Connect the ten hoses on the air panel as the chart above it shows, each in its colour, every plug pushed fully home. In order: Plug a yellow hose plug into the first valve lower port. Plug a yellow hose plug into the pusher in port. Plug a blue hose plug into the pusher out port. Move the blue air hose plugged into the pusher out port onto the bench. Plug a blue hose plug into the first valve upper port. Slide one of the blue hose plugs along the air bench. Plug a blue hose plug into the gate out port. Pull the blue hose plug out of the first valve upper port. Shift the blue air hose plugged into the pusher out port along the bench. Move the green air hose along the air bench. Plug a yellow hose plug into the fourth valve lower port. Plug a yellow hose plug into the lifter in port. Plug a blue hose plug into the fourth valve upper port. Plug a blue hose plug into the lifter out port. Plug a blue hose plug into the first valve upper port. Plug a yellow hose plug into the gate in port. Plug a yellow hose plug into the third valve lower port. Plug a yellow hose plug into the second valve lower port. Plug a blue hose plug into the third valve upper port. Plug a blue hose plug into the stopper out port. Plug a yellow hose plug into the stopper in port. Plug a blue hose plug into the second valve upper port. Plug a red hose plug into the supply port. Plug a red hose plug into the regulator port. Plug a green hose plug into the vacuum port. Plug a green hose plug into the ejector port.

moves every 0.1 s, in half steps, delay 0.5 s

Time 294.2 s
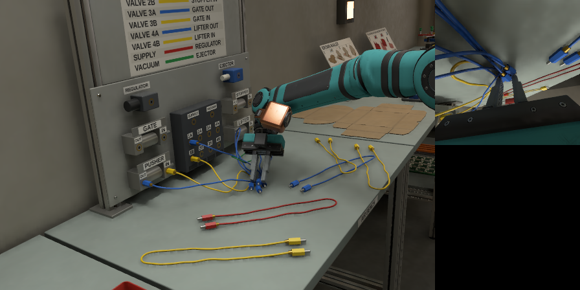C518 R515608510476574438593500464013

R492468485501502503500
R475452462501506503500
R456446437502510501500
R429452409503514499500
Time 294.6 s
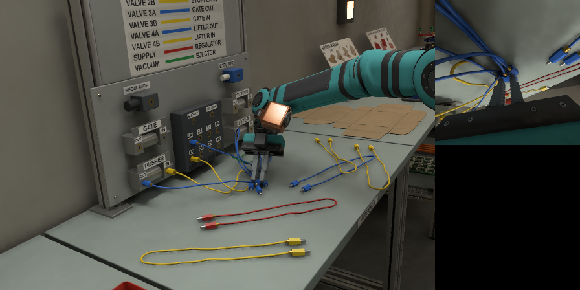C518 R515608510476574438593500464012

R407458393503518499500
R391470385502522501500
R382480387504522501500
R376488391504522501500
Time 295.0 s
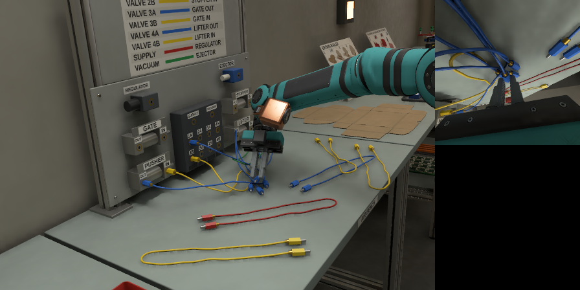C518 R513604508475575438593500463012

R371494394504520499500
R369498395503520499500
R368502397503518499500
R367506399503518499500
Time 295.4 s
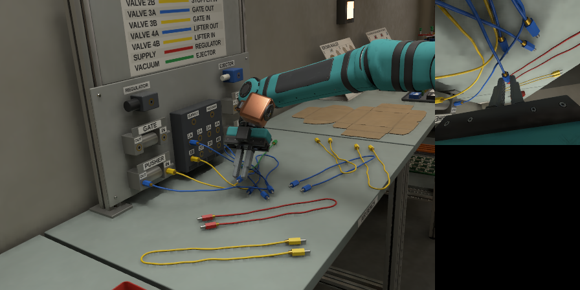C518 R500597492471576442589500455012

R369510401502516501500
R371520406502514501500
R381530416501510503500
R403544432501508503500
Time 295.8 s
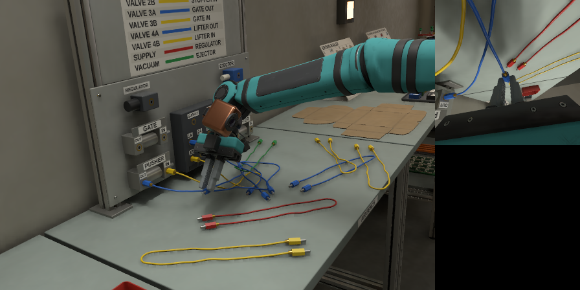C518 R478596474465578448583500444012

R430548449
R458546467
R477540480
R491526491
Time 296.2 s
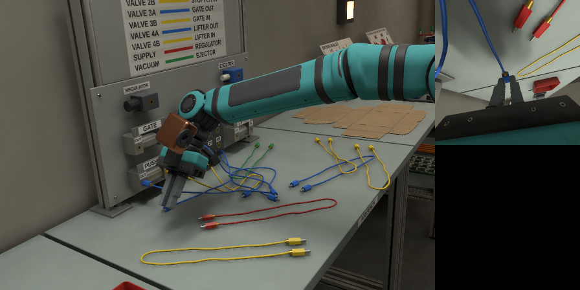C518 R456598458462579452578500437012

R497512495
hold
hold
hold
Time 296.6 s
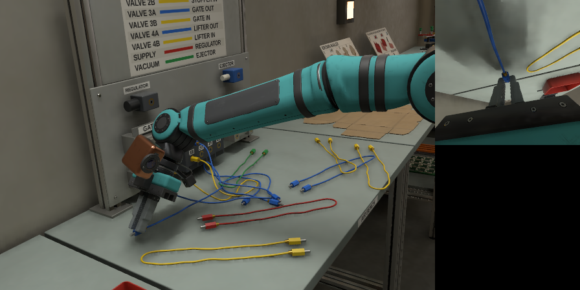C518 R442607447459579454575501434012

R503496499500500500514
R503496499500500500511
hold
hold
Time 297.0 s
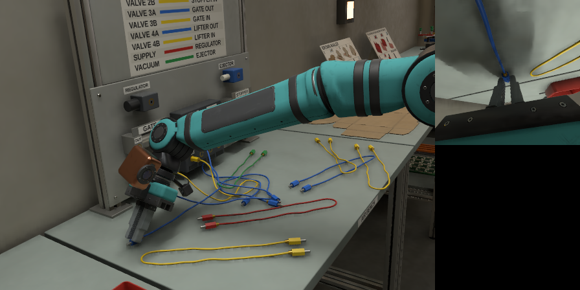C518 R441609447459579454575501434012

R503494499
R503484499498500499500
R504470499
R518450508501494498500
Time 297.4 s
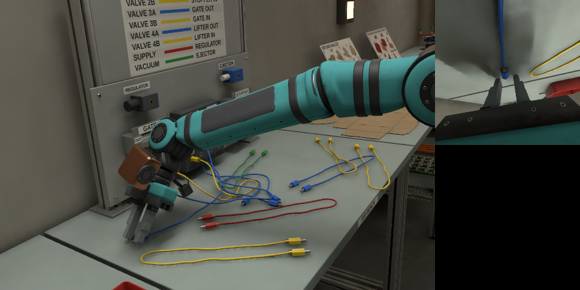C518 R441609447459579454575501434023

R539436517501486498500
R575444534503478497500
R608464549503472497500
R631484561505468497500
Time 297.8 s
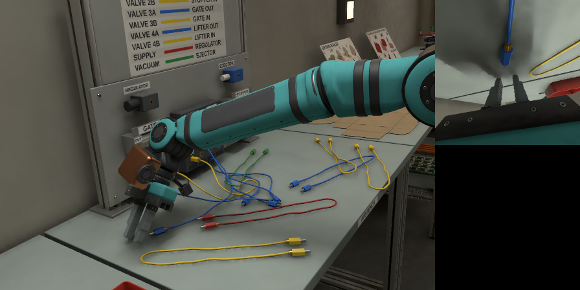C518 R441608447459579454575500434023

R640492566505466497500
R640492566505466497500
R641494564506466496500
R641494564506466496500
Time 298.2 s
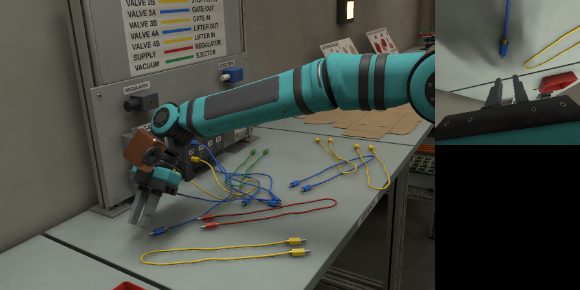C518 R446600449463579452579500439023

R642492567506466496500
R644492567506464496500
R642494567506464496500
R642492567506466496500
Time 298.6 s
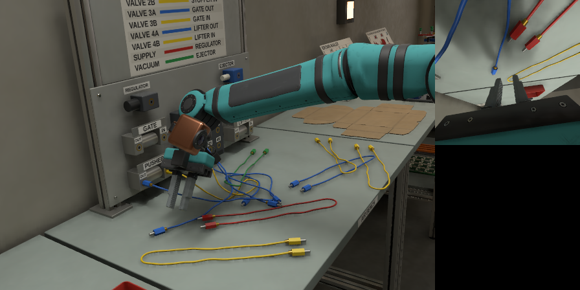C518 R468598460473581448589501454023

R640494566505466497500
R631498561505468497500
R617506554505470497500
R581518536505476497500
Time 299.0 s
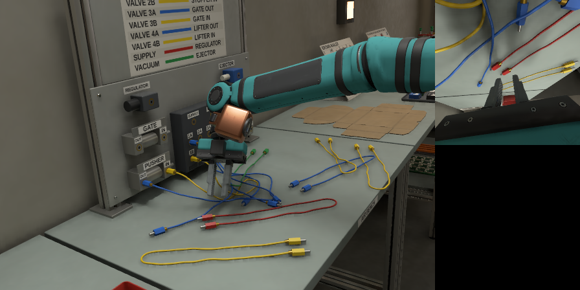C518 R491598471484583447596501472023

R548526520503484497500
R519522506
R508512503501496498500
hold
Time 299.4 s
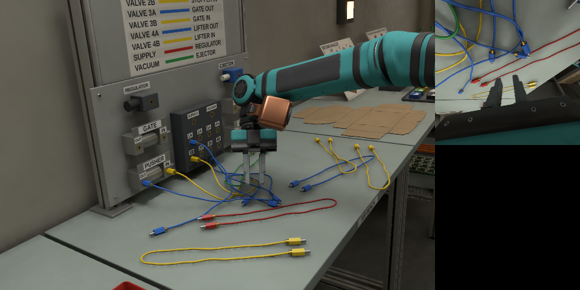C518 R513597482495584447600501491023

R503498499
hold
hold
hold
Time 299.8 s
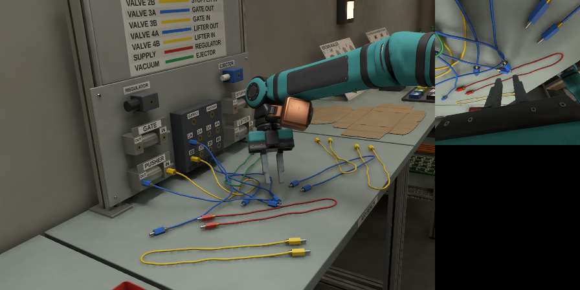C518 R524600487501585448600500502023

R503506497497504501500
R503514492496510501500
R503528491491514501500
R504536489491516501500
R503536492491514501500
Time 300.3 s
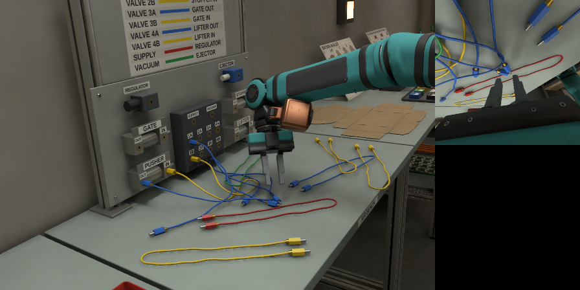C518 R524601487502585448600500503023

R502532494
R501522498
R503518499
R503510499
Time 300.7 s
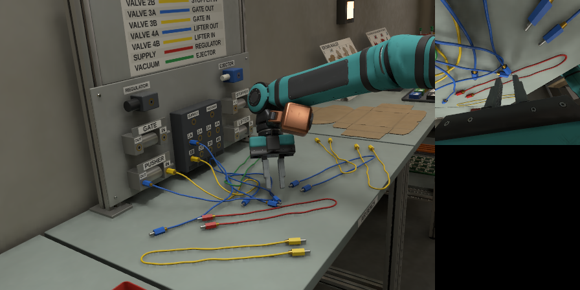C518 R524604486499584446600500498023

hold
hold
R503502499500500500477
hold
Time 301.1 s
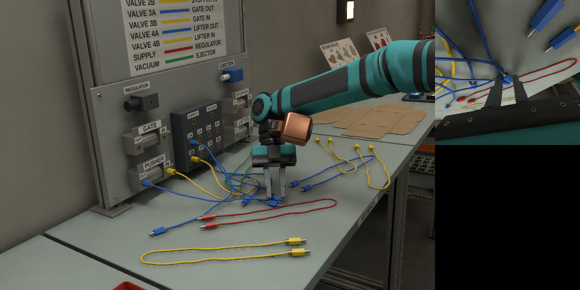C518 R524609485496582443600500493023

hold
hold
hold
hold
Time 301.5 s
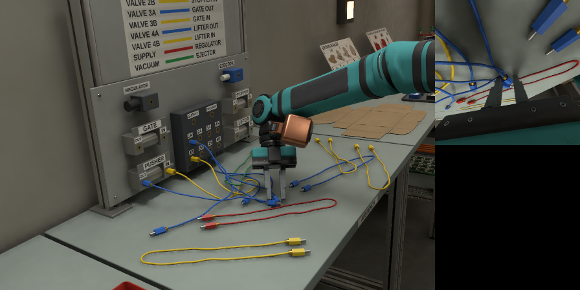C518 R524610485496582443600500493023

R502488494
R498474487501500498500
R489458465501504498500
R474446441501510498500
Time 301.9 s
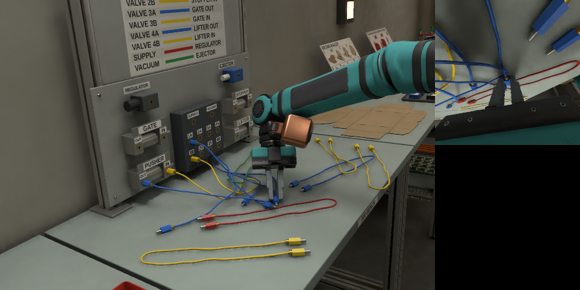C518 R524610485495582443600501492013

R456444411500516500500
R441448392499522502500
R429454379499524502500
R420458374499526502500
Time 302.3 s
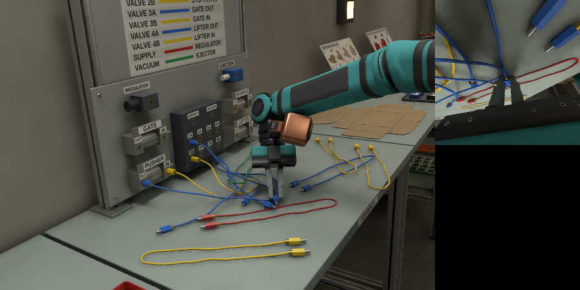C518 R523608484496582443600500492013

R414462374499524502500
R407468376499524502500
R403470379499522504500
R401472380497522503500
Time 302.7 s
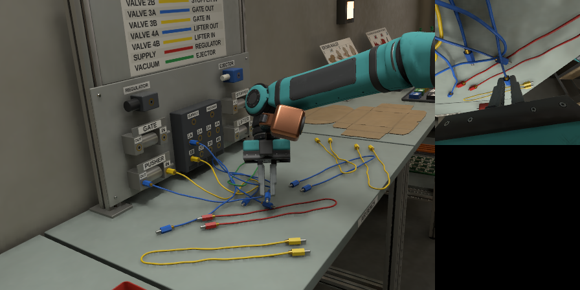C518 R514599468490583444598499481013

R398472382497522503500
R398472382497522501500
R398472382499522502500
R399472380499520502500
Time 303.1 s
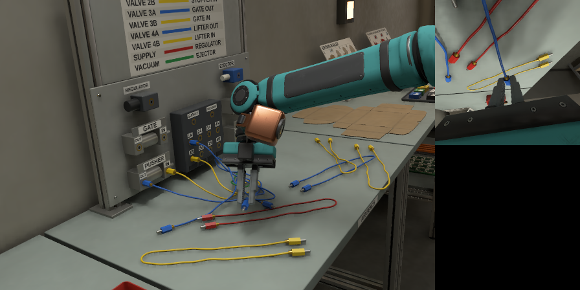C518 R499594447483583447595499468013

R399472380499520504500
R400472382499520504500
R404474390499520504500
R415476400499518502500
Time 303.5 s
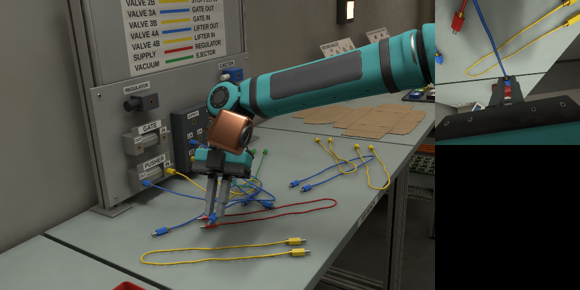C518 R482590428477583449590499457013

R433480423499514502500
R455486447499510502500
R476490471
hold
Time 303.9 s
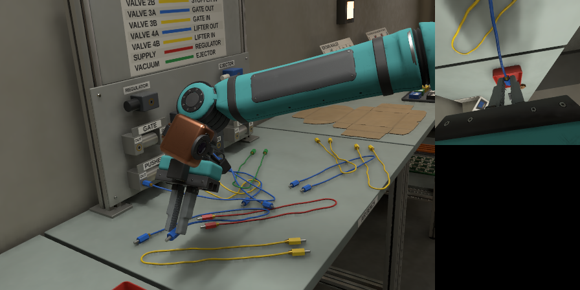C518 R468587410471583451585499448013

hold
hold
hold
R498494512500506500500
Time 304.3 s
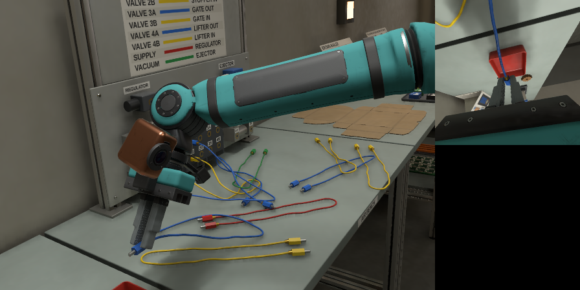C518 R457584398467582454581499441013

R494488530500514500500
R484478560499530502500
R476468589499546502500
R469458616501560503500
R467452637501570503500
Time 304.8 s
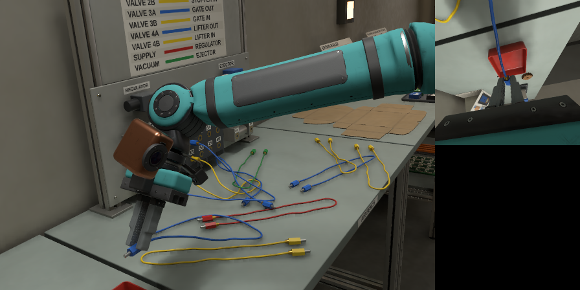C518 R456584397467582454581500441013

R470454646501576503500
R476458652501578503500
R491464653501580503500
R505472654503582503500
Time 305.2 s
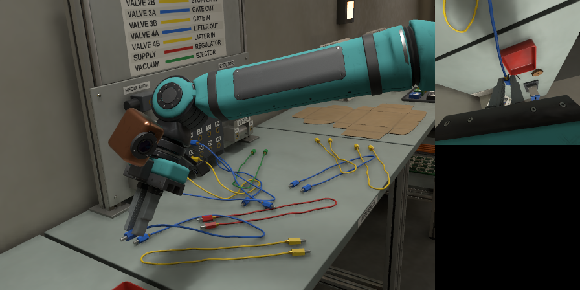C518 R452580410457582462565499424013

R523482653503582503500
R534488651504582501500
R543494649502582501500
R542498647502582501500
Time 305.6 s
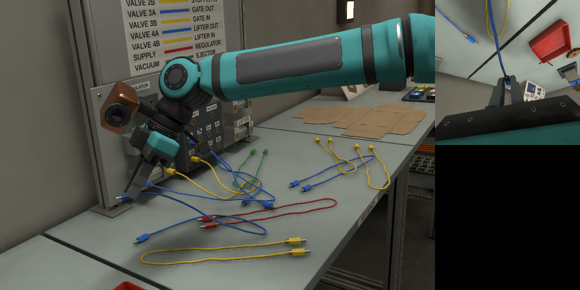C518 R448574431446582480533499406013

R527502640504576501500
R507506625504566501500
R489506595504546499500
R482504561502528501500
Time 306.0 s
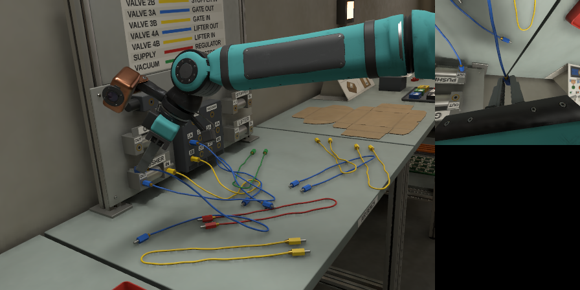C518 R450571457442581507487499401013

R484500528
R492498510502506501500
hold
hold
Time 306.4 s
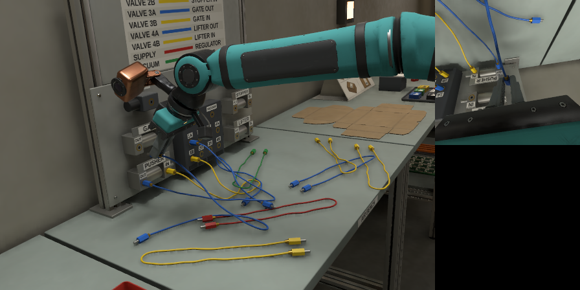C518 R454572479450581530448499415013

hold
hold
hold
R494494511
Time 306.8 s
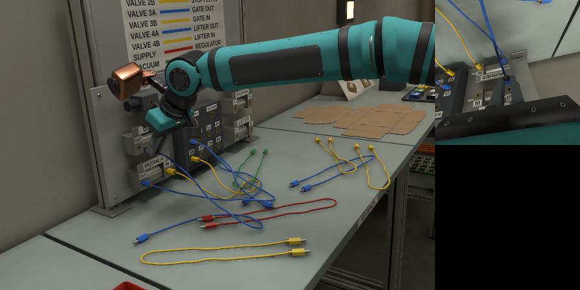C518 R451573485453581535441500419013

R485492520500498500500
R478492528
R477494526
R480494521
R482494515
R483496513
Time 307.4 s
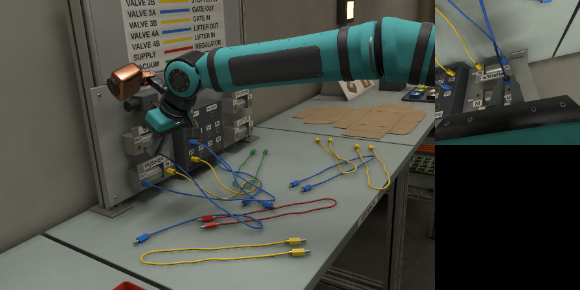C518 R451573485453581535441500420013

R485496512
R485496512
R486496510
R489496509
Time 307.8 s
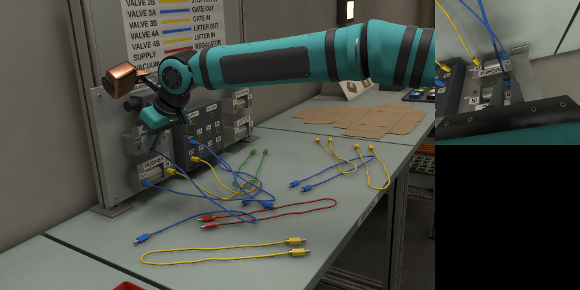C518 R447572490453581534441500419013

R494496506
R497496503
R499496502
R500496500
